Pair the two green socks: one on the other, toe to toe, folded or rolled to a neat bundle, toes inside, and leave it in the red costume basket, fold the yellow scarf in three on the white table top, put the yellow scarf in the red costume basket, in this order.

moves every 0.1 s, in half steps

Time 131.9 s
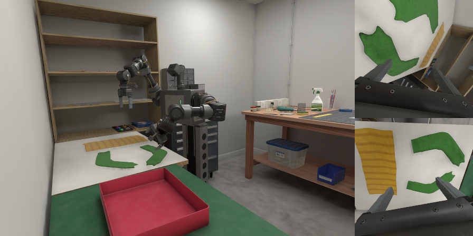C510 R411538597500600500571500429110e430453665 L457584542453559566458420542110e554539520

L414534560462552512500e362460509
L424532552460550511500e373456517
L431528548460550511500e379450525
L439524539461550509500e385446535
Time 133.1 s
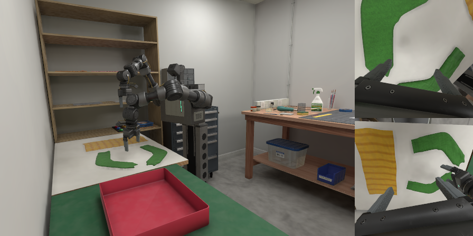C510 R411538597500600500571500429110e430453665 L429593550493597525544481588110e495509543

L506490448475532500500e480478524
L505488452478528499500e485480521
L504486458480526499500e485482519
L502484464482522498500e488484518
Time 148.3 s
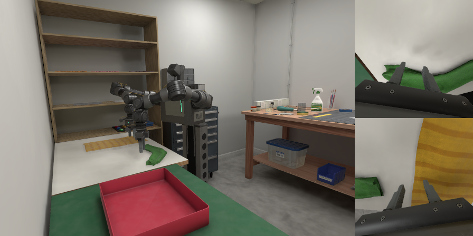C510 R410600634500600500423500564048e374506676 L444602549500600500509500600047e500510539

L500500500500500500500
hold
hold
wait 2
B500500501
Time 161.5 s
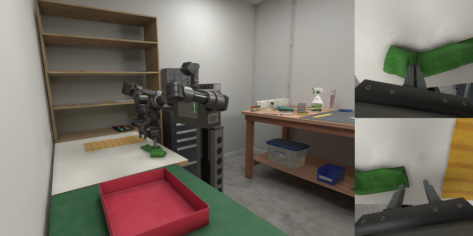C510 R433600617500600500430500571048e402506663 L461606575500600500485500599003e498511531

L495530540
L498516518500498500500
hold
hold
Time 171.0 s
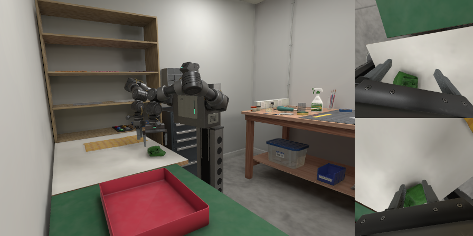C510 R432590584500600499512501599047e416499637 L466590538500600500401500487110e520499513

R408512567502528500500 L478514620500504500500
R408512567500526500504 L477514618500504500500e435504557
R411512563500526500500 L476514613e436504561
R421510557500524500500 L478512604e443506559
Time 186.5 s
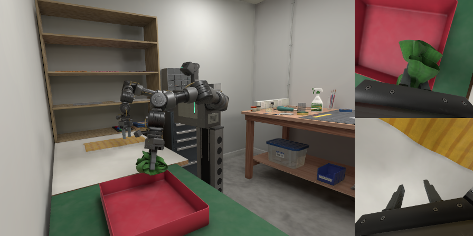C510 R407594602500600500537500593051e404504660 L470591451488594468454523586013e531513502

L508582492
L502576499
L500556500
L500536502500500500512
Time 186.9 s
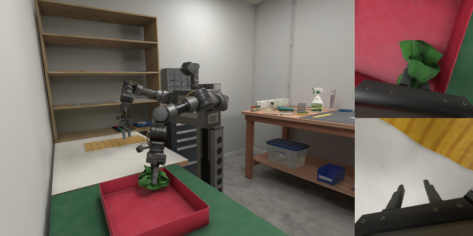C510 R407594602500600500537500593051e404504660 L471607450488594468453523585013e531522500

L500518502
L500508500500500502537
L500502500
L502502500500500500536
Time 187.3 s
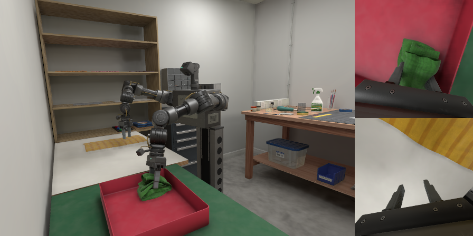C510 R407594602500600500537500593051e404504660 L471609450487594468453523585050e531524500

L502504500
L500504500
hold
L500500500
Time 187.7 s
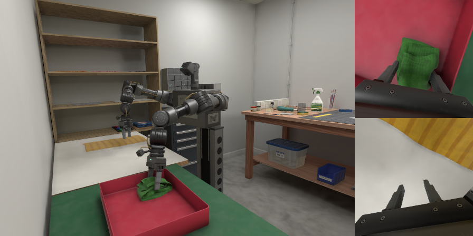C510 R407594602500600500537500593051e404504660 L471610450488594468453523585076e530524500

hold
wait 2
L501482504
L503460507
L505424514
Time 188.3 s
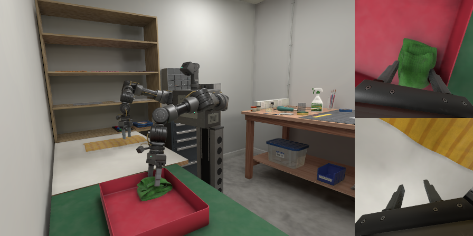C510 R407594602500600500537500593051e404504660 L471605451488594468453523585076e531522500

L507394524
L504386552503488503500
L497400582507474506500
L490436613514452511500e505446514
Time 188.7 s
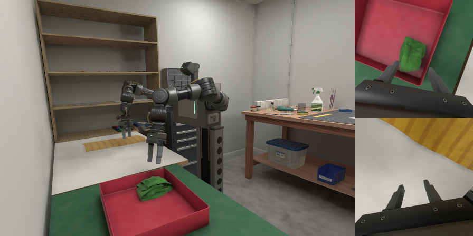C510 R407594602500600500537500593051e404504660 L472584463488594469442519580076e537508500

L483474634519434517496e489454520
L478498645521424517500e475460527
L478506647521422515492e464468531
R500498500 L478506649520422513500e457468535
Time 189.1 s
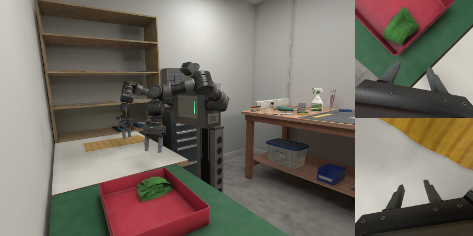C510 R407594602500600500537500593051e404504660 L467583492491597477409501541068e533500505

L479506649520420511496e452474538
L479506651520420511500e449474543
L477506651520420511497e446482545
L477504651519420508500e443484550
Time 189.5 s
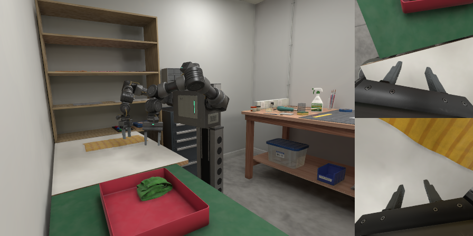C510 R407594602500600500537500593051e404504660 L463583521494599485401492487061e524494513

L479506651517418506496e439496549
L479508649518418504500e436500555
L480512647516420502496e437502559
L480520645516420502500e435516559
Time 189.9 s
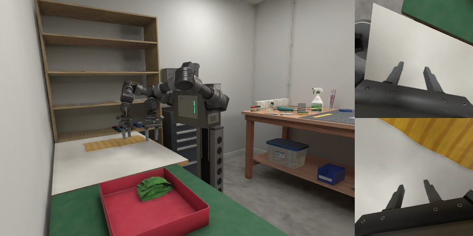C510 R407594602500600500537500593051e404504660 L459585551497600493425493435053e511493524

L481530643515420499500e433532556
L484536632513432499500
L486536620511444498500
L489528590506466499500
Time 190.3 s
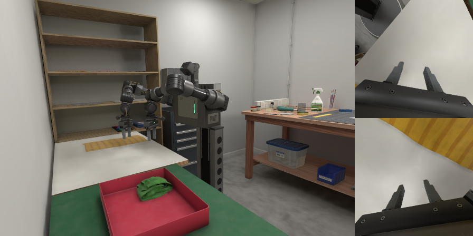C510 R407594602500600500537500593051e404504660 L456592577500600500460500408053e498501536

L493518558
L498508528
L500502508
hold
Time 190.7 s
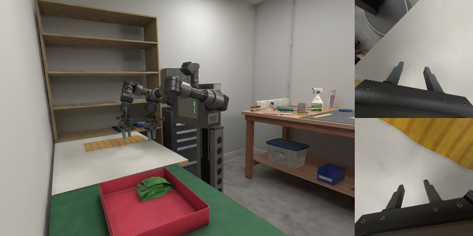C510 R407594602500600500537500593051e404504660 L455594583500600500463500407053e494503540

hold
L500500500
B500500497
B500500488
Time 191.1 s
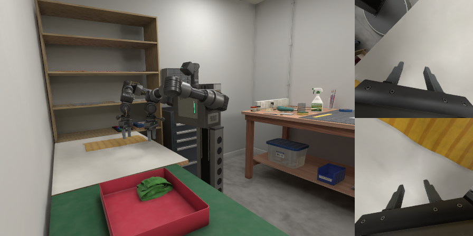C510 R407594603500600500538500592051e404504660 L455594583500600500462500408053e494504540

B500500476
R499500504 B500500464
L499500504 B500500453
L499500504 B500500443
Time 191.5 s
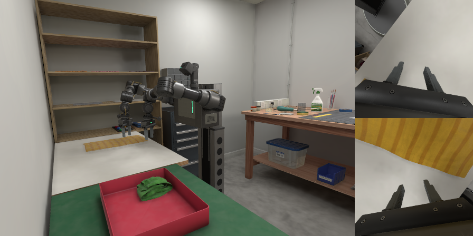C510 R403594620500600500549500587051e406504674 L448594594500600501451500413053e484504546

R500500502 B500500435
B500500429
L500498502 B500500425
R501498502 B500500423
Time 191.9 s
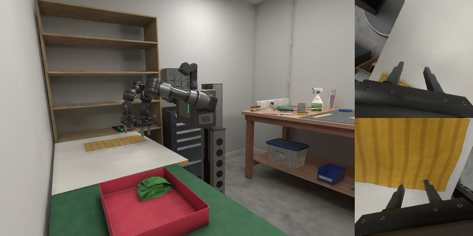C510 R400594652500600500567500575051e415504703 L439594617500600500433500425053e464504561

B500500424
B500500428
R500500498 B500500432
B500500437
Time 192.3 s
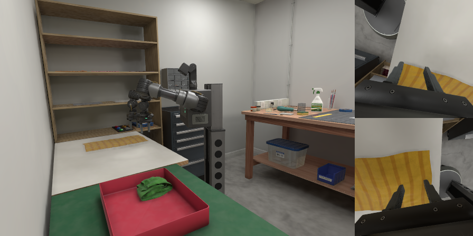C510 R405594684500600500581500558051e431504731 L435594641500600500419500442053e448504582

R500500498 L500500498 B500500445
B500500455
B500500466
R499498496 L501500496 B500500477
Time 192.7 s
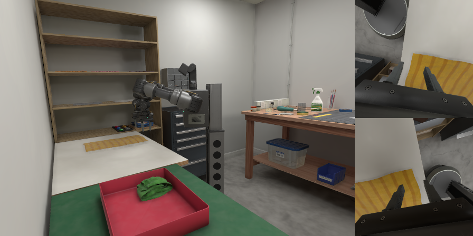C510 R411594701500600500588500547051e445504746 L436594655500600500412500453053e439504596

B500500490
R499500496 L499500496
hold
L500500498
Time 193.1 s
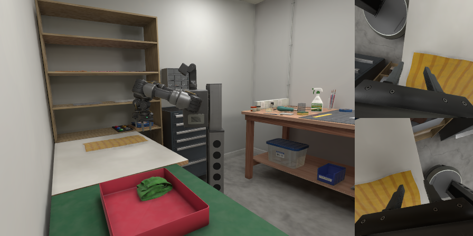C510 R412594702500600500588500547051e446504748 L436594656500600500412500453053e438504598

hold
hold
hold
hold
R497514497 L498514500
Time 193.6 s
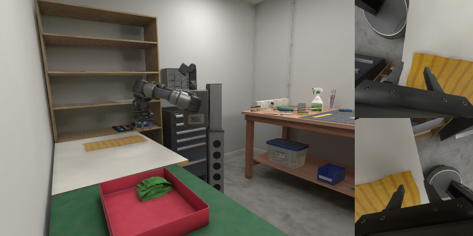C510 R412594702500600500588500547051e446504748 L436594656500600500412500453053e438504598

R491532494500498500500 L496532499500498500500
R487558493500496500500 L492558498500496500500
R483574492500494500500 L490576500500494500500
R489580495 L494582499
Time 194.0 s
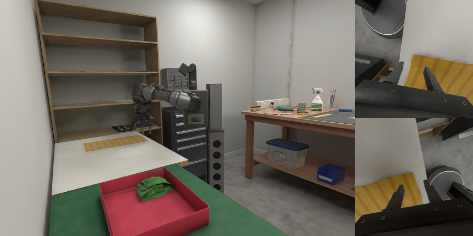C510 R409604700500600500587500549051e443511745 L434604656500600500413500451053e436511599

R497574497 L498572500
R502552500 L502552500
R502530499500500502488 L502530500500500500486
R499514498 L500514498
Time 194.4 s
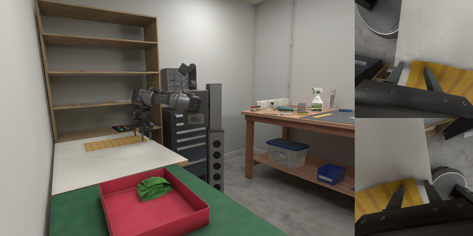C510 R409615700500600500587500549051e441518744 L434615656500600500413500451053e435520600

R499508498500500500475 L499506498500500500473
L496506499
R498506501500500498490 L496506499500500498490
R498506501500500498490 L496506499500500498490
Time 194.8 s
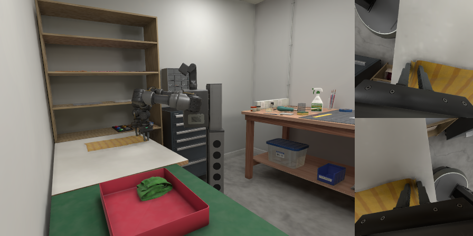C510 R408615699499600500587501549018e441519744 L434615655500600500413500451020e435520600

R498506501500500498491 L498506500500500498490e500500500
R498506500500500498492 L496506499500500500492e500498500
R498508500 L498506500500500500495
R498508500500500498495 L496506499
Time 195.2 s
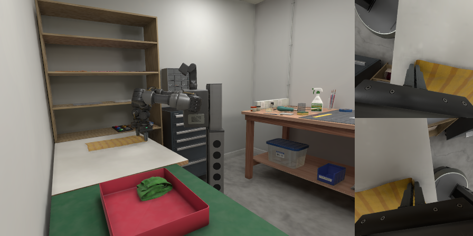C510 R408615699499600500587501550006e441519743 L433615655499600500413499451002e435519600

R496508499 L495506497
hold
hold
hold
R498494500 L496492499
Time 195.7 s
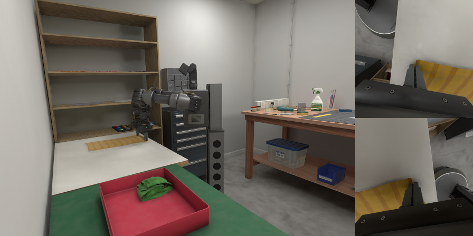C510 R407615699500600500587500549002e441519743 L433615655500600500413500451002e435519600

R498474500 L496474499
R500440500e511454505 L500440500
R504410501e517436506 L504412501
R506392501e521428505 L506392501
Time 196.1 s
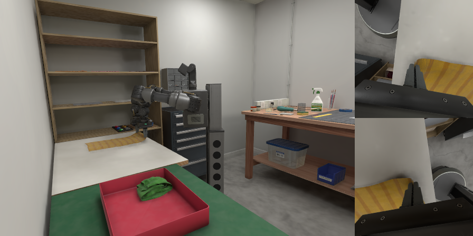C510 R407605699500600500587500550002e442511743 L433605655500600500413500451002e436512599

R504386501e524428504 L504386501e527406492
R502388500e528418496 L504386501e534396494
R501388502e533412489 L502388500e536406494
R504386501e536414486 L504386501e539416493
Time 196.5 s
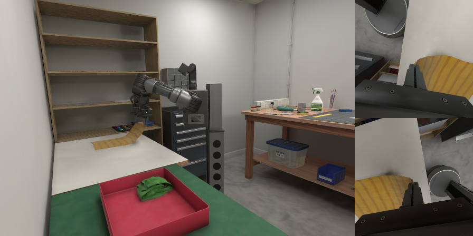C510 R408582700500600500587500550002e448495743 L433582655500600500413500451002e443493597

R504386501e541414481 L504386501e548412495
R504384501e542418477 L502386500e554412498
R504386501e546420472 L502388500e553424500
R504388501e547424464 L503388503e559428503
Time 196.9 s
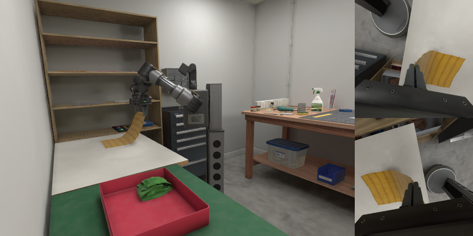C510 R409559700500600500587500550002e457478739 L434559655500600500413500451002e453476596

R500386502e546430460 L503386503e570426510
R502392500e546434453 L504392501e568434516
R504402501e545442449 L504402501e559450518
R502426500e533456456 L500426500e545464517
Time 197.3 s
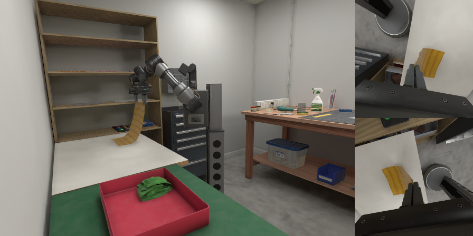C510 R409536700500600500587500550002e466464730 L435536656500600500413500451002e466463599

R500454500 L500454502e534476514
R498480501 L498478501e521486509
R498494501 Le508496502
hold
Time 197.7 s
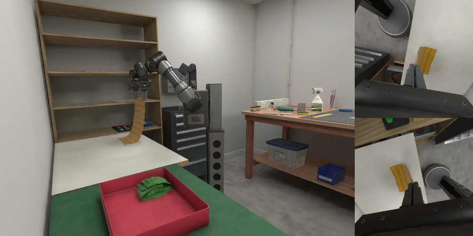C510 R409530700500600500587500550002e469461726 L434530656500600500413500451002e471459601

hold
hold
hold
hold
hold
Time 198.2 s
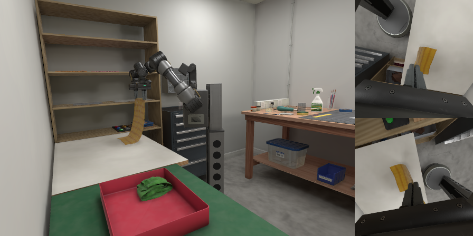C510 R409530700500600500587500550002e469461726 L434530656500600500413500451002e471459601

R489512493498500501500 L489512493
R475524486497500503500 L475524484497500503500
R455542475497500505500 L455540473497500505500
R440554467496500507500 L440552467496500509500
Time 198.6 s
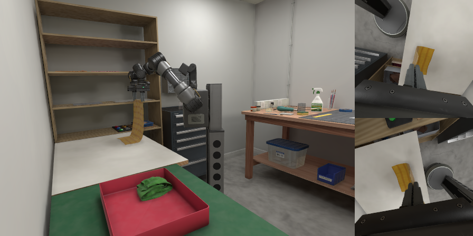C510 R405534698498600498587503550002e465464725 L430534653498600498413497451002e468461600

R435560462496500509500 L433560462496500509500
R435560462495500511500 L435560462496500509500
R437560463493500511500 L437560463494500509500e471528493
R435560462493500511500 L437560463493500511500
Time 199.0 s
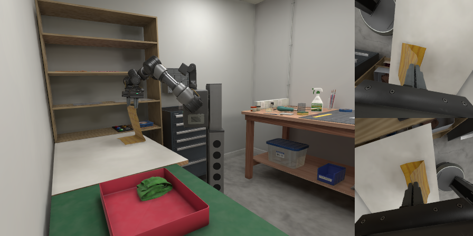C510 R391547690492600495586509549002e455474722 L416547645492600495414490451002e460468598

R433560462493500511500e454560479 L435560462493500511500
R433560462493500511500e456562475 L433560462495500511500
R435560462495500511500 L433560462495500511500
R437560463495500511500 L439560463493500511500
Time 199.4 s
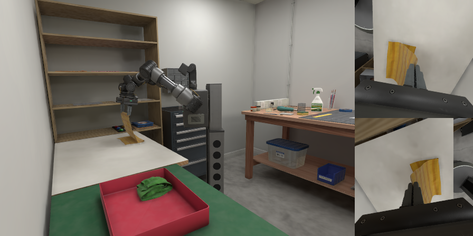C510 R378559682485599491586517549002e447486716 L403559638485598491414482451002e454475597

R446566469495500511500 L448564469496500509500
R462572479496500507500 L464572479497500505500
R494578499500500500500 L494578499500500500500e463554489
R527578517503500495500 L527578517503500495500
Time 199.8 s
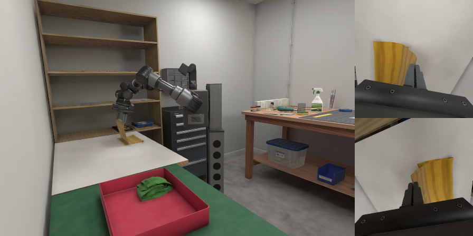C510 R370574678482598489585521549002e441497712 L395574634481598489415478452002e447485596

R547576527504500491500 L547576525506500491500
R553574529507500489500 L553574529507500489500
R551578528507500487500 L551578528507500487500
R549580528507500487500 L549580528507500487500
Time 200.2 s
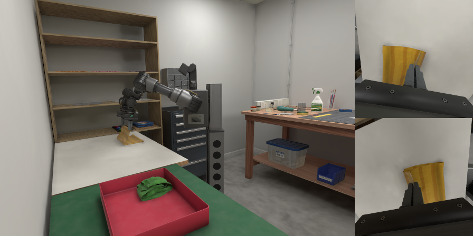C510 R380590684488599493586513549002e439503720 L405590639489599493414487451002e441495595

R549580528507500489500 L547580527507500489500e480550506
R549576528507500489500e491544529 L551576528507500489500e484548508
R545568527507500489500 L547568525507500489500e486544507
R540560522504500491500 L538560521506500491500e486544505
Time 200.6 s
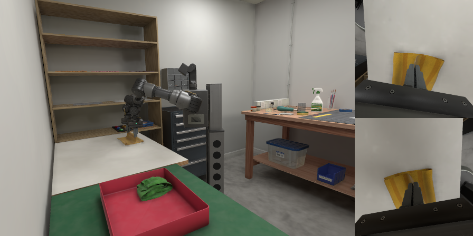C510 R389605689496600498587504550002e438511726 L415605645496600498413496451002e438505596

R529546515504500493500 L527548515504500493500
R520532511503500495500 L520532511503500495500
R511516507 L513516507
R505506503
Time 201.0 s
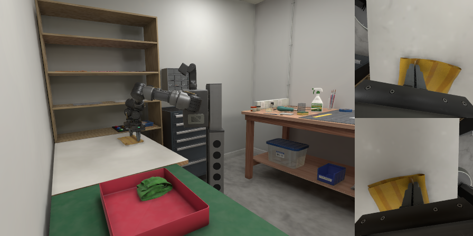C510 R394613692500600500587500550002e437515727 L419613647500600500413500450002e436510597

hold
hold
hold
R511500505500500500511 L511500505500500500511
R522500511500500500524 L522502511500500500524
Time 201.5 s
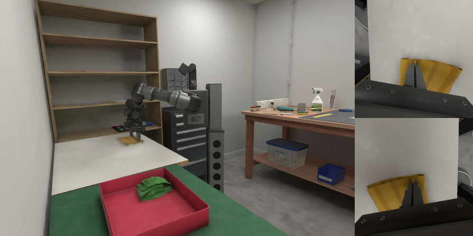C510 R395613692500600500587500550002e437515728 L420613648500600500413500450002e436510597

R529500517 L529502517
R529500517 L528500519
R525494514 L525494516
R522484509500500500522 L522484513500500500522
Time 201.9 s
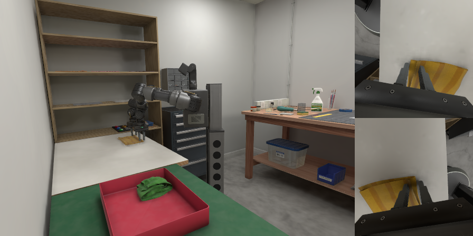C510 R400613695500600500587500549026e439514734 L426613651500600500413500450026e437511599

R524464495 L508464520
R523448483500500500518 L498448528500500500518
R516448477 L490450524
R510466482500500498500 L488464516
